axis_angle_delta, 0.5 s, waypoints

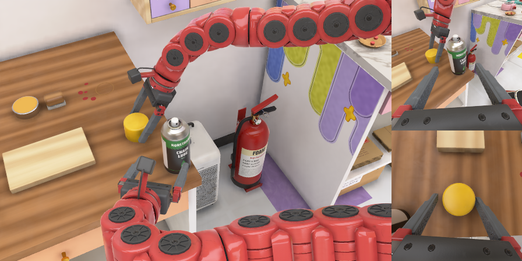R 750 -65 30, 39 32 -86, 64 -77 0, 80. L 606 108 144, 14 -89 -44, -99 -15 0, 80. Camera 382 544 803, 22 -62 -75, -94 -33 0

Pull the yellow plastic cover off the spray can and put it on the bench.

right position: -3.2 -3.7 8.7; rotation: 0.77 -0.28 0.57 0.2
left position: -0.1 0.1 0.0; rotation: 0.25 -0.74 0.63 0.1
